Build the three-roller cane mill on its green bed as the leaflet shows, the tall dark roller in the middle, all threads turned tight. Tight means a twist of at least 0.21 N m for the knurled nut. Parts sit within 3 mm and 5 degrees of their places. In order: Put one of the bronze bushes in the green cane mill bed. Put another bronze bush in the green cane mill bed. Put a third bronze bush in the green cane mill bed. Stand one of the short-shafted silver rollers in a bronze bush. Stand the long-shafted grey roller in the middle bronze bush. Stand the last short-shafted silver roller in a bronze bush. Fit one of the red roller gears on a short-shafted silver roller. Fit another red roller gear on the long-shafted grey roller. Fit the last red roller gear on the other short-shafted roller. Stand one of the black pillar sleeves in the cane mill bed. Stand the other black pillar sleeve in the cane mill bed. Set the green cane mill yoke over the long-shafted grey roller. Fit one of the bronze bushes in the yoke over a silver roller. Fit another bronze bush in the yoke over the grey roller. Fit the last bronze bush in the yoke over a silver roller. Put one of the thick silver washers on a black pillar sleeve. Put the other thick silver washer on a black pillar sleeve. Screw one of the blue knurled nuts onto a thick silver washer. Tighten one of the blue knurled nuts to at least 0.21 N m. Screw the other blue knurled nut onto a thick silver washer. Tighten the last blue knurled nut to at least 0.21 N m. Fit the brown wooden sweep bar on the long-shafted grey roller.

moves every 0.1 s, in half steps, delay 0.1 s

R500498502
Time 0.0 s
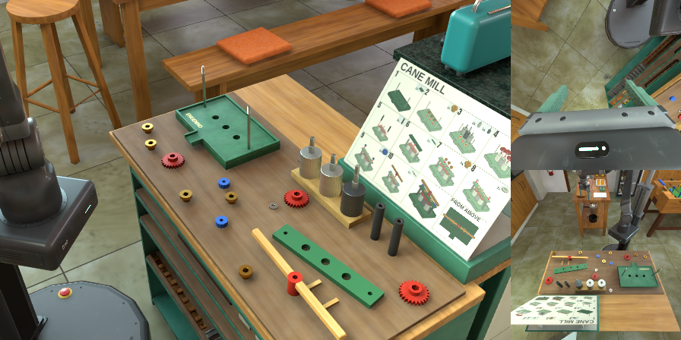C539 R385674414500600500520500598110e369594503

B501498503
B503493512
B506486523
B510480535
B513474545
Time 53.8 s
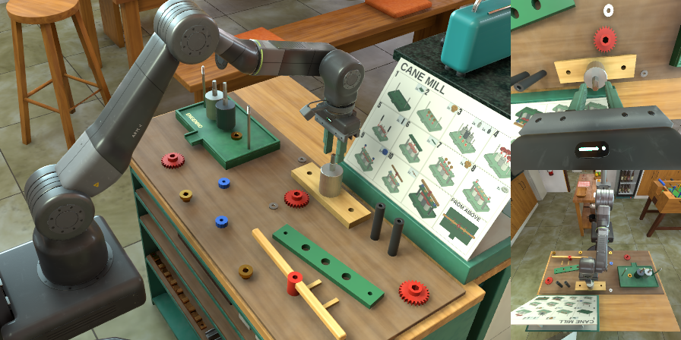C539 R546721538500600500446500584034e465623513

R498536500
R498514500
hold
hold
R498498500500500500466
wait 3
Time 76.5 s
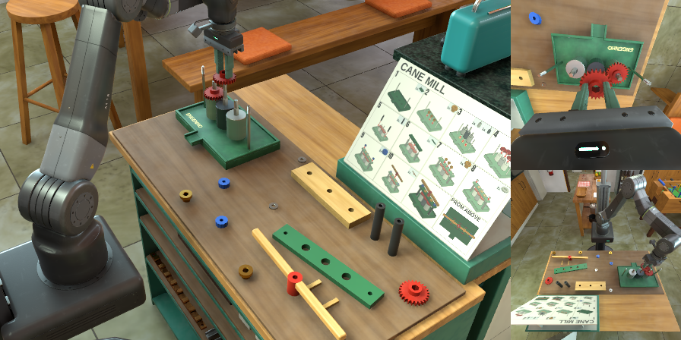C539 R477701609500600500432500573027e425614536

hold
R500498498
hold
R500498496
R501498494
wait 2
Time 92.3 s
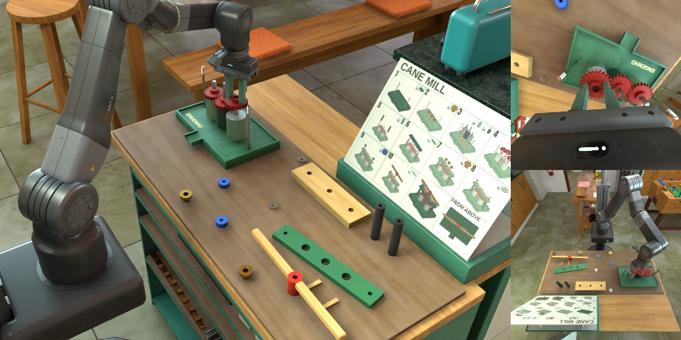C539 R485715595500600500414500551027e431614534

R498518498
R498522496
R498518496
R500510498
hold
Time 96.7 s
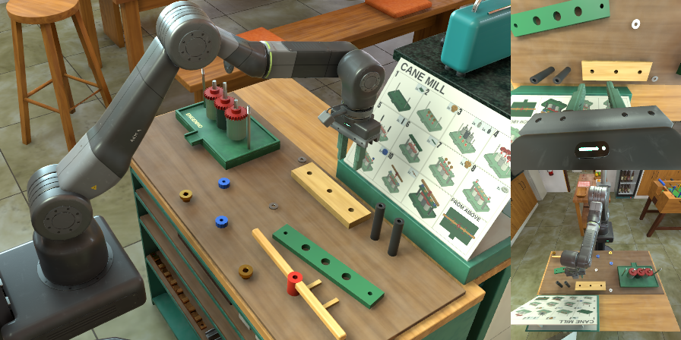C539 R556709517500600500439500579039e469622502

R565530427500510500500
R556534436500508498500
R540536454500508498500
R524534471
R510520487498502500500
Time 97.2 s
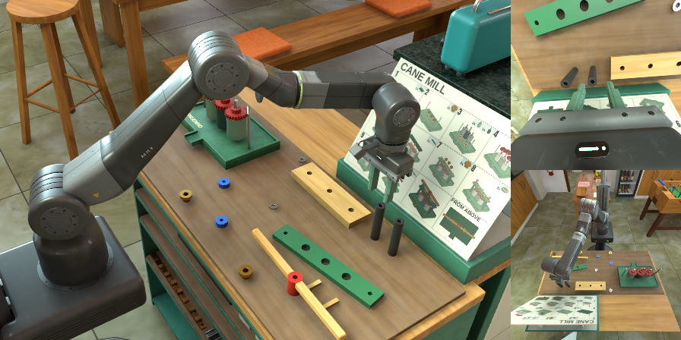C539 R570719502500600501445499584039e481633497

hold
R496498502
hold
hold
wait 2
R496496503
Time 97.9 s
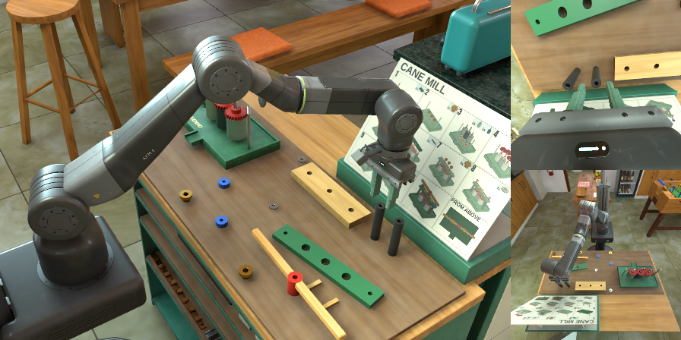C539 R570720501500600500445500584039e481634497

hold
hold
hold
R498510500
R498524498
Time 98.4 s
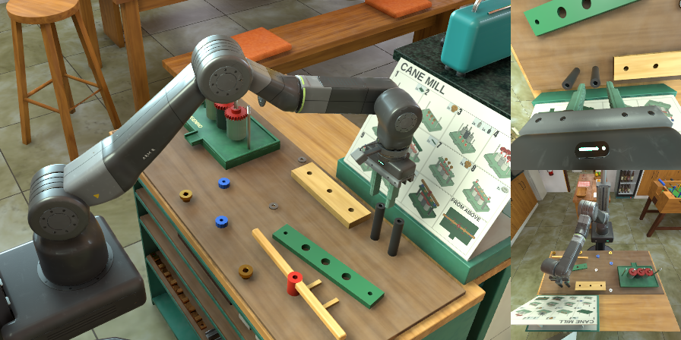C539 R570720502500600500445500584039e481634497

R498534498
R498538500
R496536502
R496530502
R498514500
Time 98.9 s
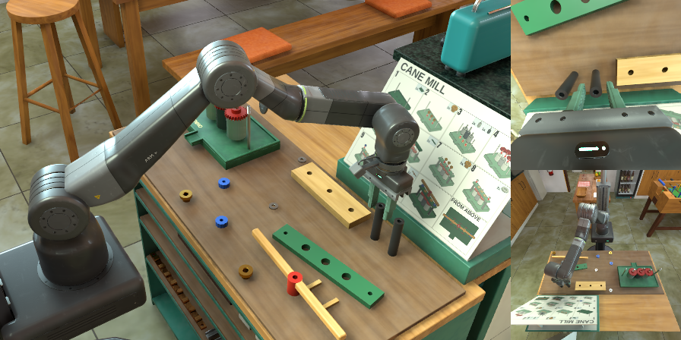C539 R570730502499600500445500584039e484637497

hold
R498498500
R498498502500502498461
hold
R496498500500500500500
R496498500
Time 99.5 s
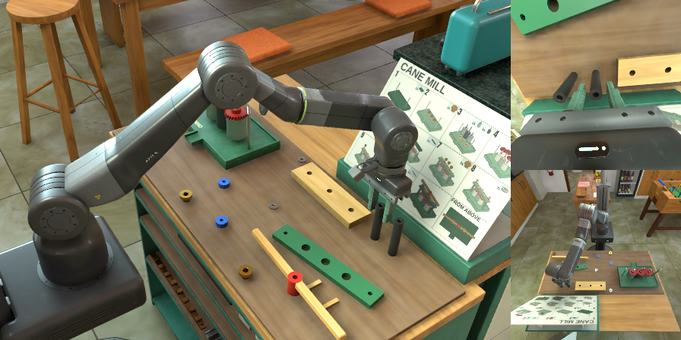C539 R570731502500600500446500584031e484637497

hold
hold
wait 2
R498474500
R496448503
R484424516
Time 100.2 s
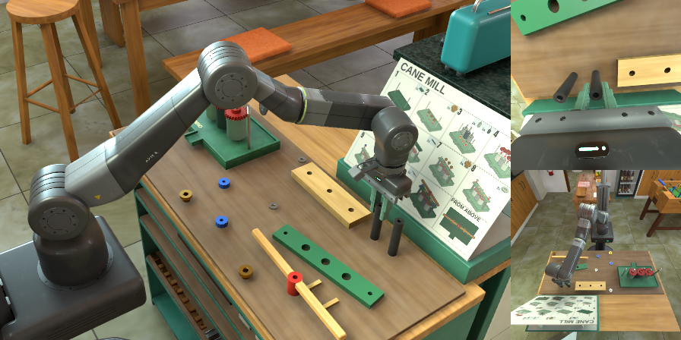C539 R570728502500600500446500584022e482635497

R470416533
R456420551
R444430568
R434442577
R432448579
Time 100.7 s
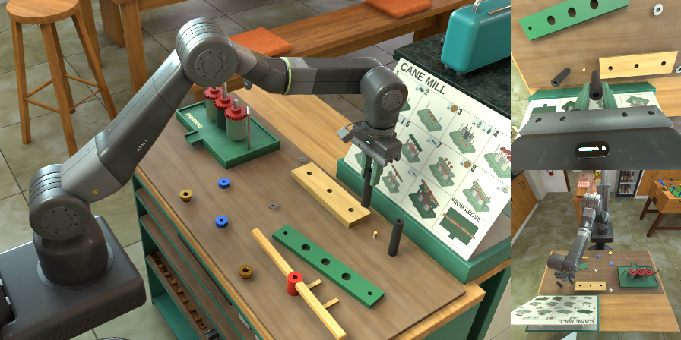C539 R560709514500600500446500584022e470623502

R430454580
R430458582
R430462582
R430464582
R428466582
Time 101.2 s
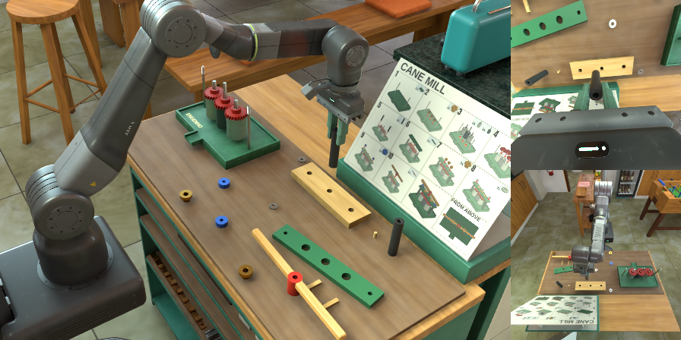C539 R541698536500600500446500584022e455613509

R428468584
R428472584
R428472584
R428474582
R428476582
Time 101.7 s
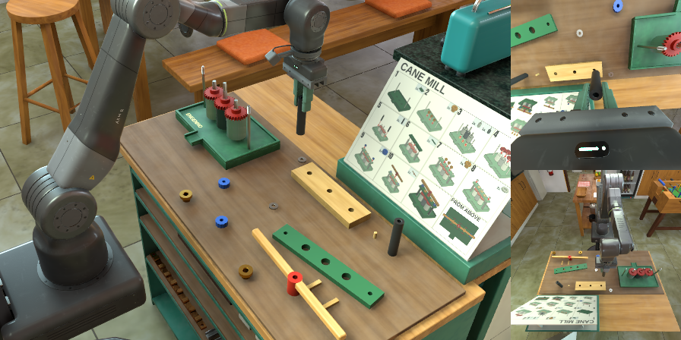C539 R523690559500600500446500584022e443609515

R428476584
R428476584
R428480584
R428482584
R428482584
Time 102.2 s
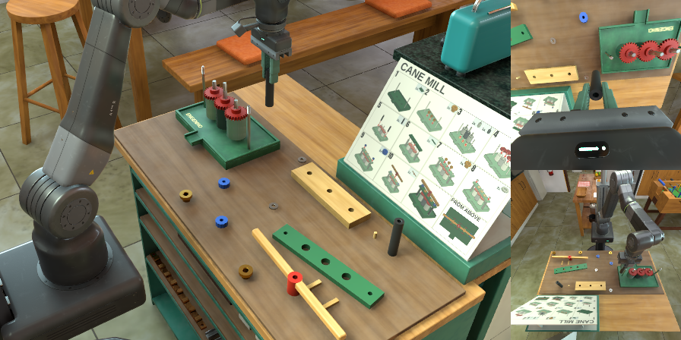C539 R503685582500600500446500584022e434609523

R428482584
R428486584
R428488584
R428490584
R428490584
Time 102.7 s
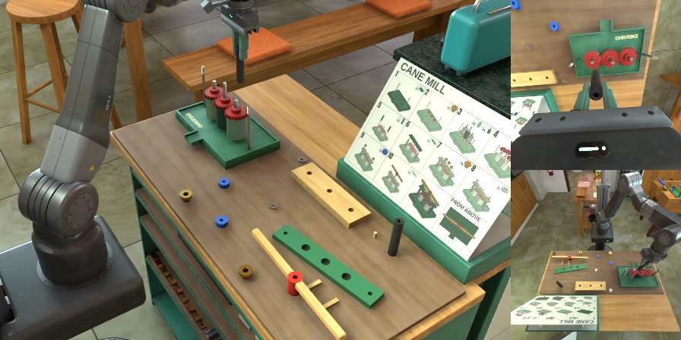C539 R484682605500600500446500584022e427612534

R428494584
R428498582
R430506578
R437512573
R453522553
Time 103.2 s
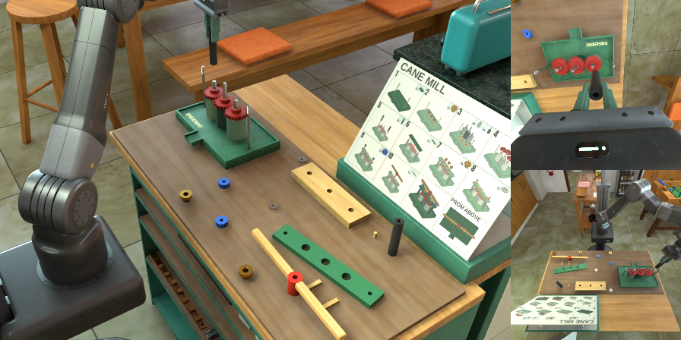C539 R465683628500600500446501584022e420621548

R470528533
R486518512
hold
hold
hold
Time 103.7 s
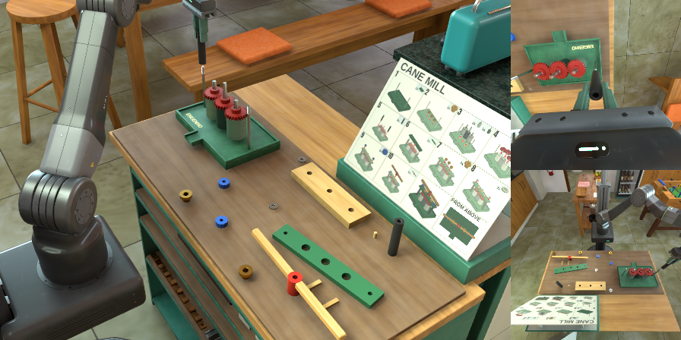C539 R460687635500600500446500584022e419624551

R498496498
R498500498
R498508496
R501510494
R500508496
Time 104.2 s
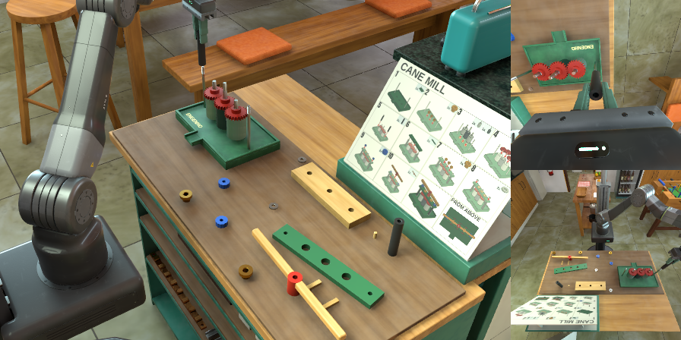C539 R460689635500600500446500584022e419624551

R500506498
R498506498
R498504498
hold
hold
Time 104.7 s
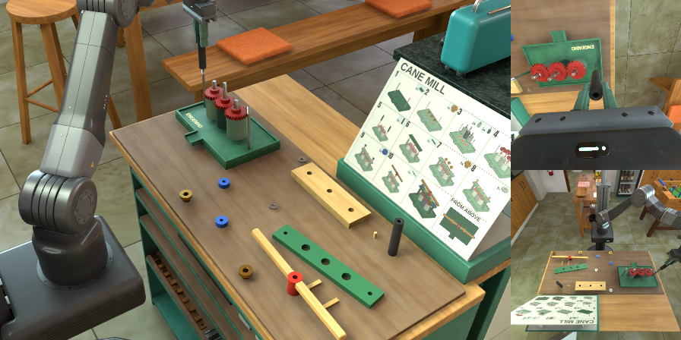C539 R460691635500600499446501584022e419624552

hold
R498522498
R498548498
R500562500
R498560500
R498558500
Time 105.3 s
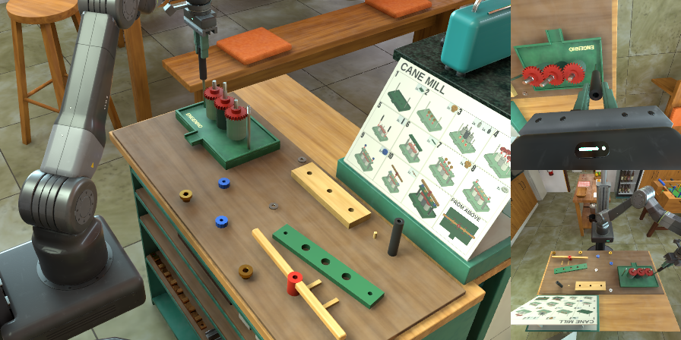C539 R460703635500600499446501584022e420626553

R498558500
R498558500
R498560500
R498558500
R498556500
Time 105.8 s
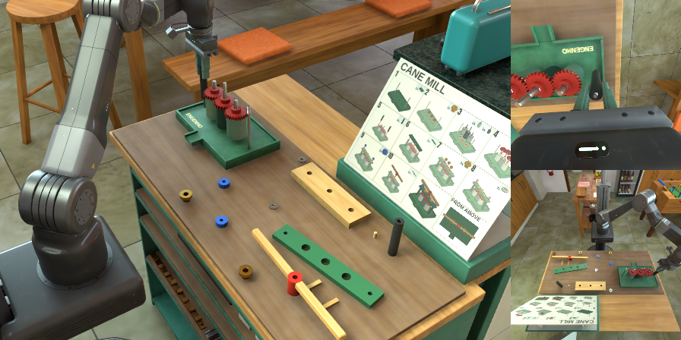C539 R460720634500600500446500584022e420630556

R498538500
R498516500
R498500500
hold
hold
R498500500500500500510
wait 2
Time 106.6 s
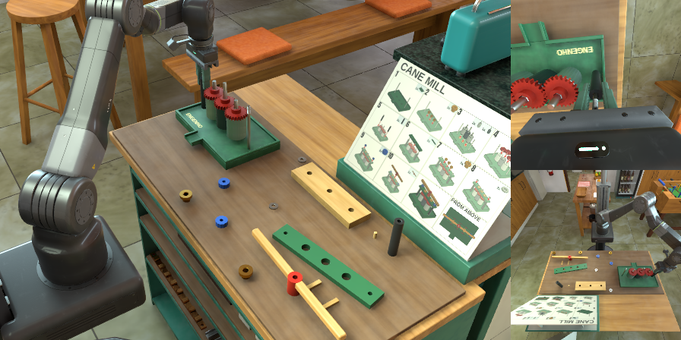C539 R460725634500600500446500584022e421632558

hold
hold
hold
hold
hold
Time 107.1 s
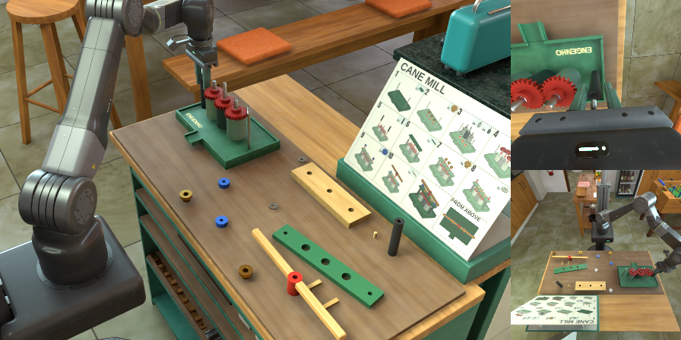C539 R460726635500600500446500584032e421632558

R500498498
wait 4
R501498494
hold
hold
hold
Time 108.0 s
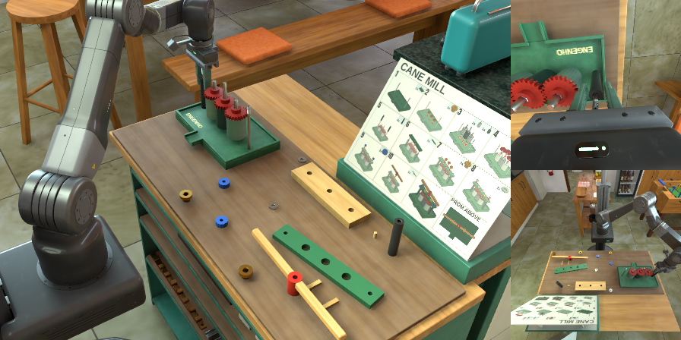C539 R460726634500600500446500584032e421632558

R500476496
R500450496
R500424498
R500410496500500500508
R508406487
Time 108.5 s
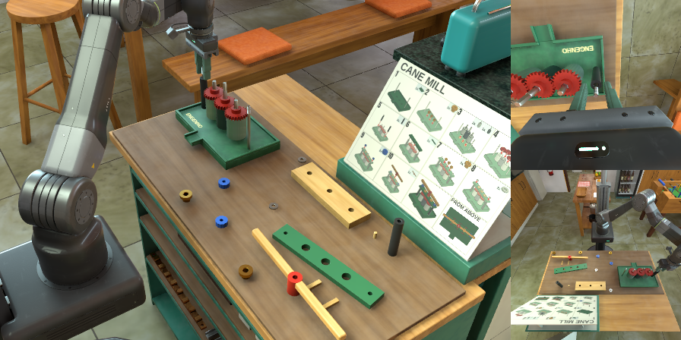C539 R460712634500600500446500584032e420627554

R519412472
R538436448
R557464426
R566482415
R569486414
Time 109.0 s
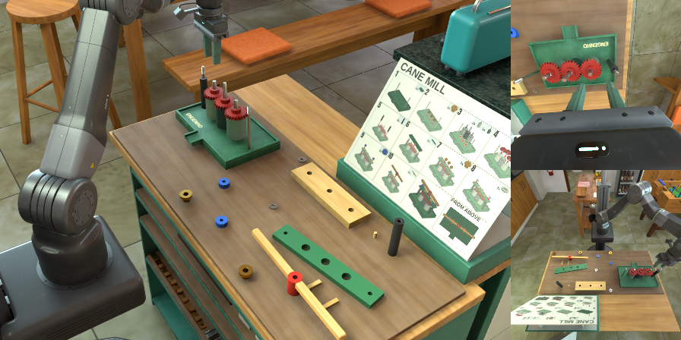C539 R472697620500600500446500584040e424618543

R567488413
R567490413
R567494413
R569496414
R569496414
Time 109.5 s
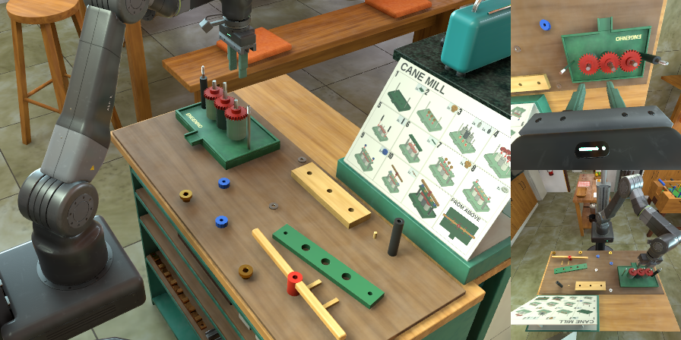C539 R490696597500600500446500584040e431612531

R566496415
R567498413
R567498413
R569500414
R568500416
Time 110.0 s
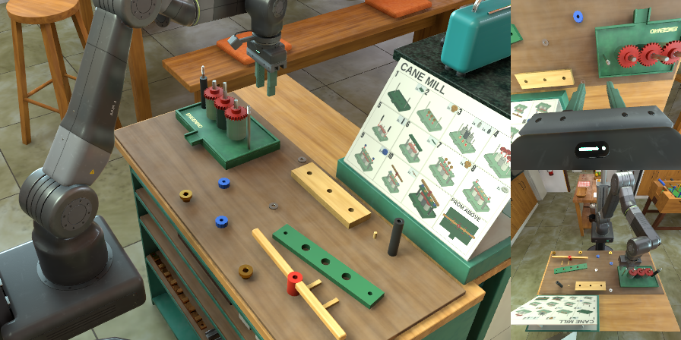C539 R508695575500600500446500584040e438609521

R566502415
R567504413
R567504413
R566504415
R566506415
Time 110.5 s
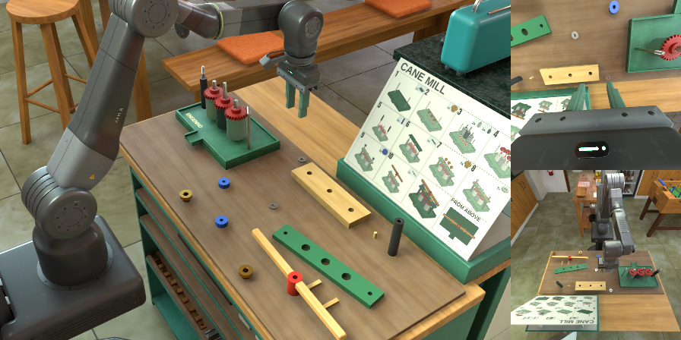C539 R527697552500600500446500584040e447610513

R566506415
R566508415
R566510415
R566512415
R566512417
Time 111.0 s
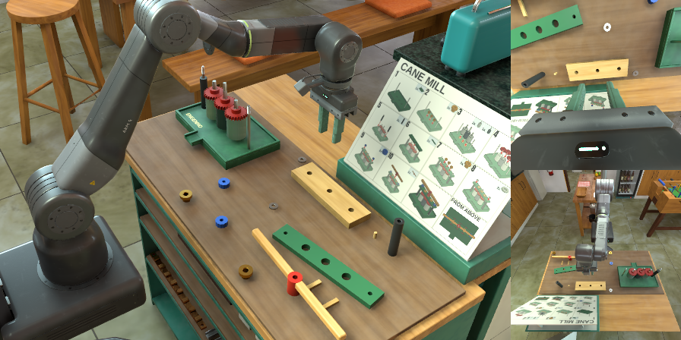C539 R545700529500600500446500584040e459615506

R566514417
R564516417
R564520417
R564522419
R564528419
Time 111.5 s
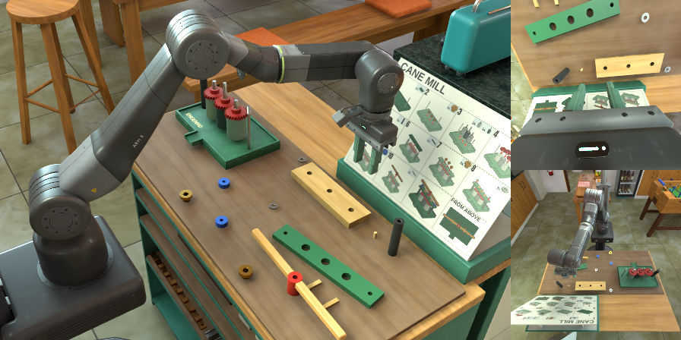C539 R565705505500600500446500584040e473625498

R562532421
R555542428
R548548439
R533548460
R517542476500500498500
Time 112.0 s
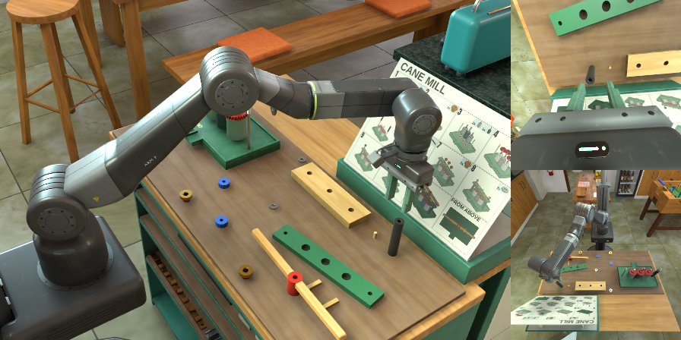C539 R578716490500600500446500584040e486639491

R503524490
hold
R498498502
R498498502
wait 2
R496498503
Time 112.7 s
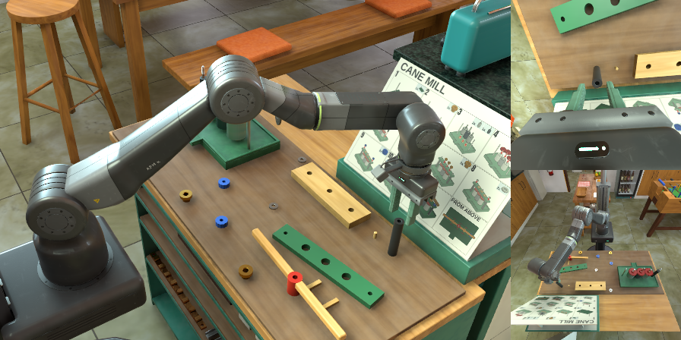C539 R578720488500600500446500584040e488640491

hold
R496498503
hold
hold
hold
R498508502
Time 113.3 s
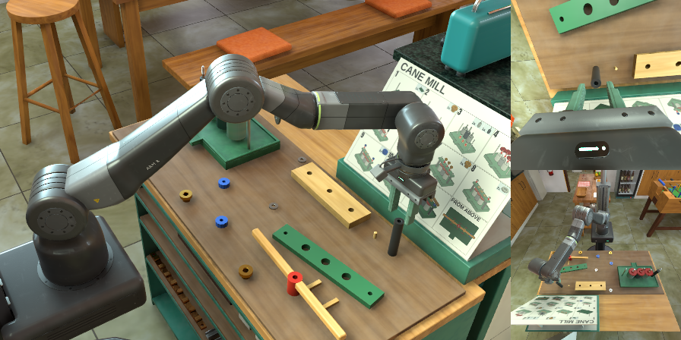C539 R578720489500600500446500584040e487640491

R496522502
R496534502
R498538500
R498536500
R498528500
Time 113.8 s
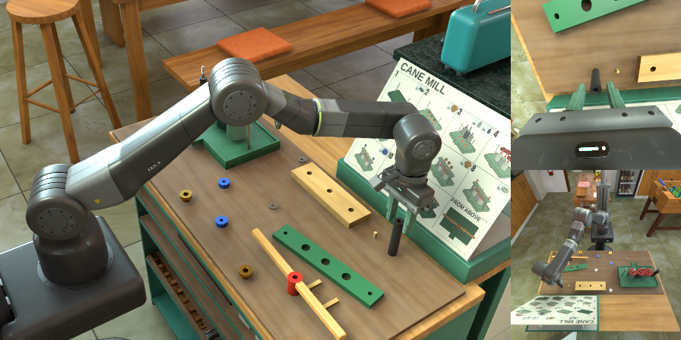C539 R578729489500600500446500584040e489643491

R496514502
hold
hold
R498498500500500500460
hold
hold
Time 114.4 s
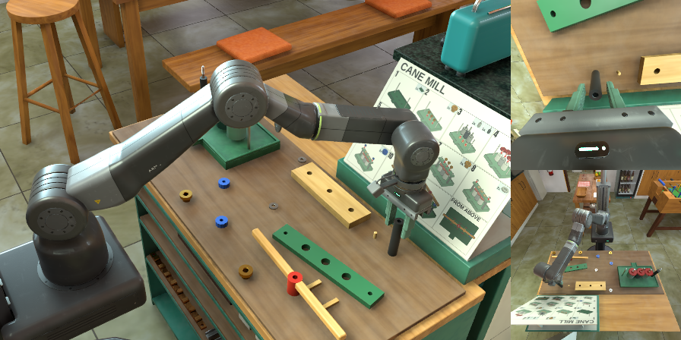C539 R578731489500600500446500584038e489644491

hold
hold
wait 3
R498474500
R496450503
R482426516
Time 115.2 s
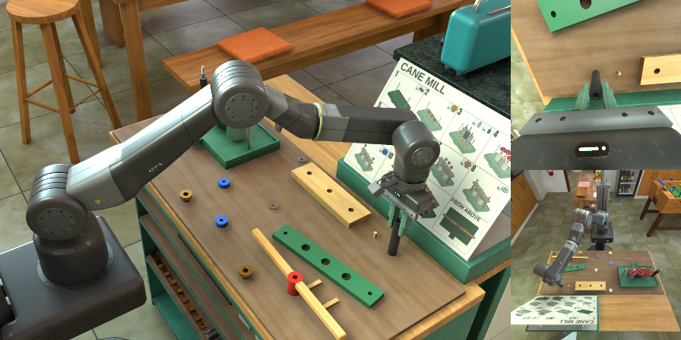C539 R578728489500600500446500584022e488642491

R468416532
R451420553
R438432565
R431442574
R429448576
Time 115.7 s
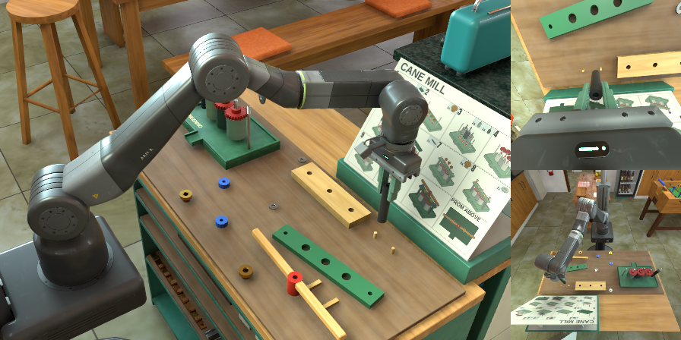C539 R565708503500600500446500584022e475626497

R429454576
R426456578
R424460580
R424462580
R426466580
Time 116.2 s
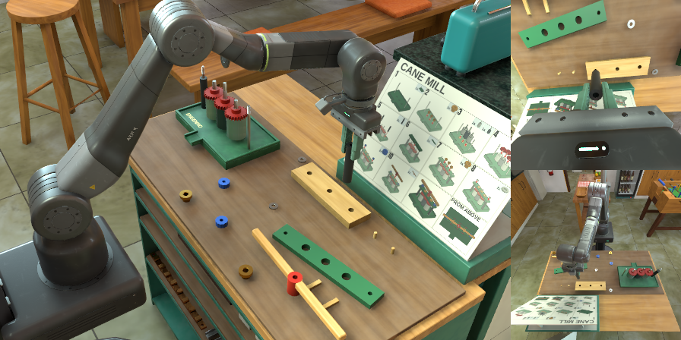C539 R548698522500600500446500584022e458614504

R426468580
R424470582
R424470582
R424472580
R424474580
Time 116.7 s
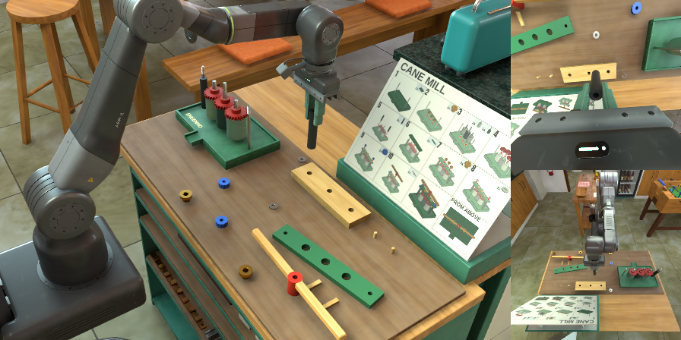C539 R528690544500600500446500584022e444607509

R424476582
R422478581
R422482581
R424484582
R428488578
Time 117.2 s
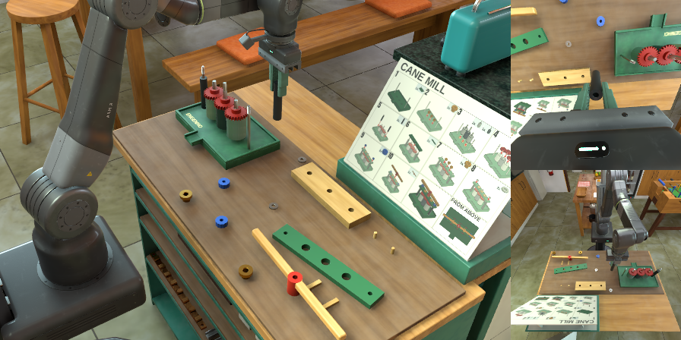C539 R506685569500600500446500584022e433605515

R433496571
R445508554
R461514538
R482510518
hold
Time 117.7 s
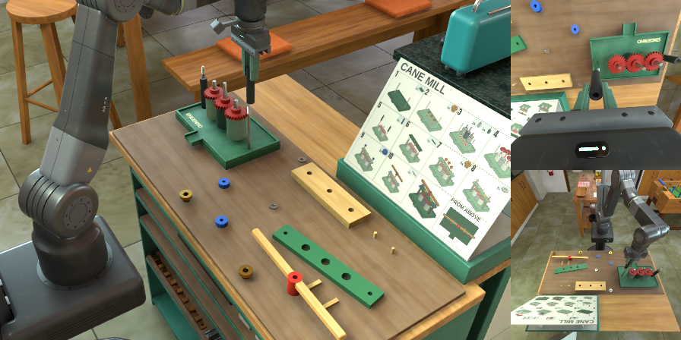C539 R494687582500600500446500584022e429605520

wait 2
R498496498
hold
R498498496
hold
R500496496
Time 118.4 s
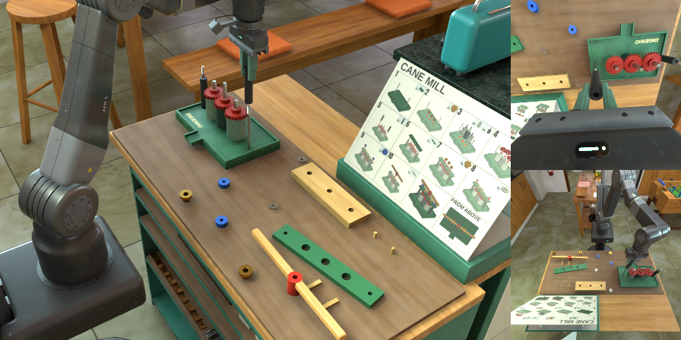C539 R494687582500600500446500584022e429605520

hold
hold
hold
R498504498
R498512498
R498512496
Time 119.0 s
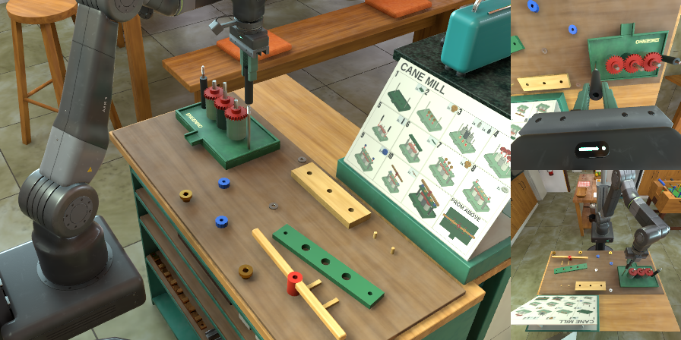C539 R494688582500600500446500584022e429605520

R498508496
R498506498
R498506498
hold
R500498498
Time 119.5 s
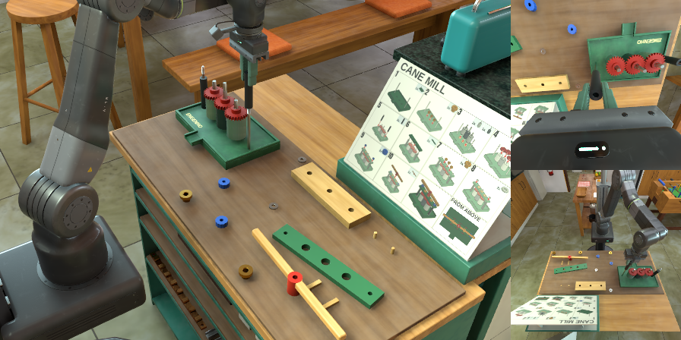C539 R494691582500600500446500584022e429606520

hold
hold
R498522498
R498548498
R498562498
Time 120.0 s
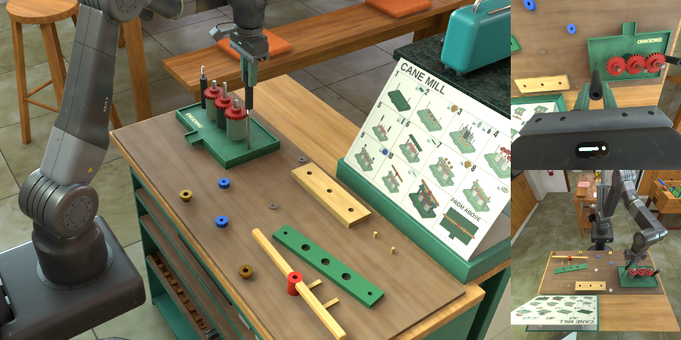C539 R494695582500600500446500584022e430607522

R498560498
R498558496
R498558498
R500558498
R498558498
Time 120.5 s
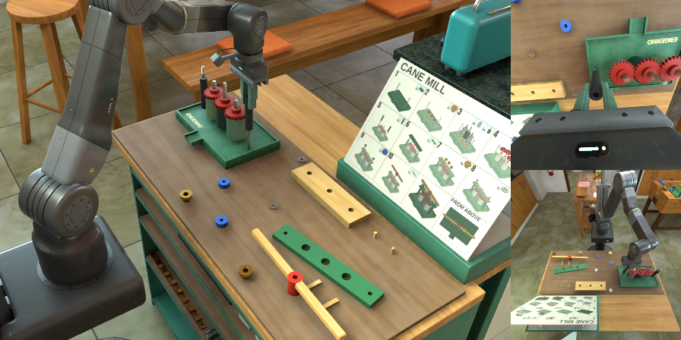C539 R494711582500600500446500584022e434610526

R498558498
R498554498
R500536498
R498516496
hold
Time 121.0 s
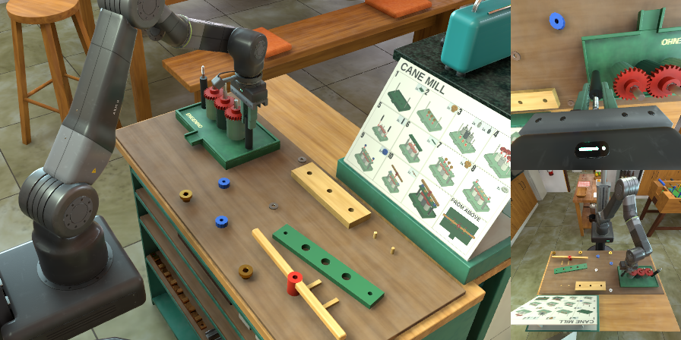C539 R494725582500600500446500584022e437614530

R498498498
hold
hold
R498500498500500500510
hold
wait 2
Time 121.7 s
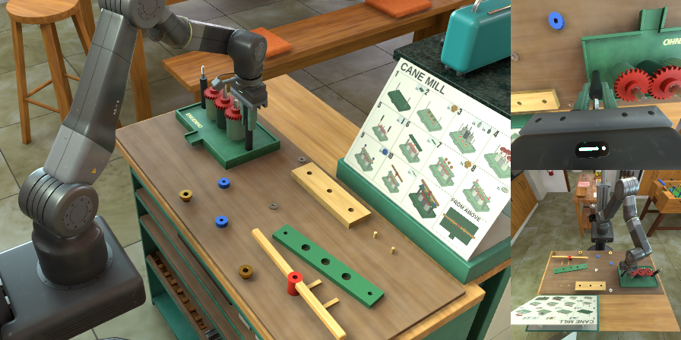C539 R494725582500600500446500584022e437614531

hold
R500498498
hold
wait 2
R498478498500504500500
R498452498500508500500
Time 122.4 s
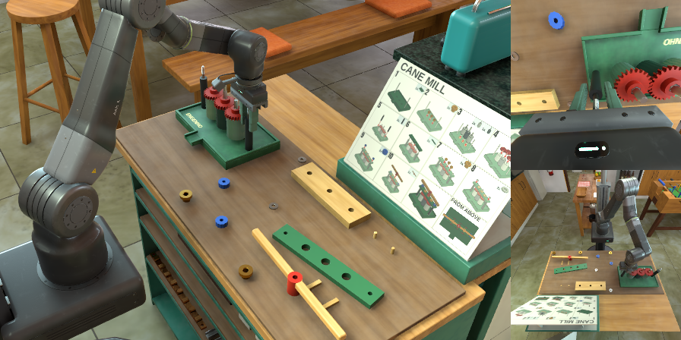C539 R494724582500600500447500585032e436614530

R498428498502516500500
R500414496500522500538
R505406489500526500500
R511412475500528500500
R523444442500530500500
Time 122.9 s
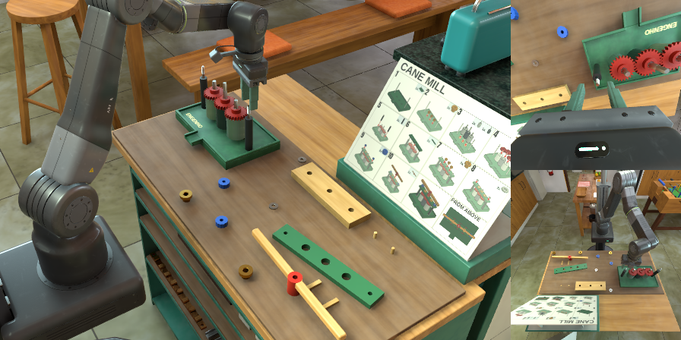C539 R495702580500600500465500594063e432607522

R534478413500530500500
R540500400500530500500
R542508400500530500500
R542514400500528500500
R540518400500528500500
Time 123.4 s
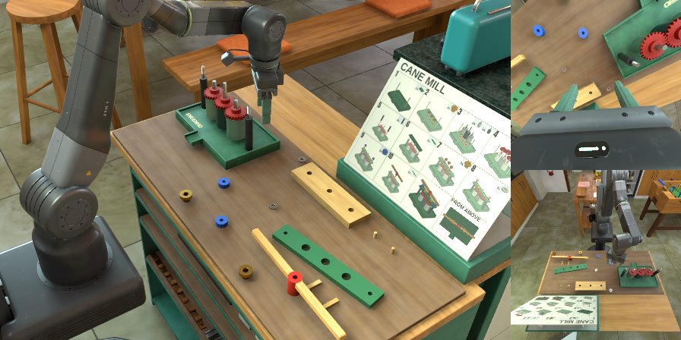C539 R506702555500600501492499600070e434603510

R540518402498530500500
R540520402498530500500
R540524402500528500500
R540526404500528498500
R540526404498530498500
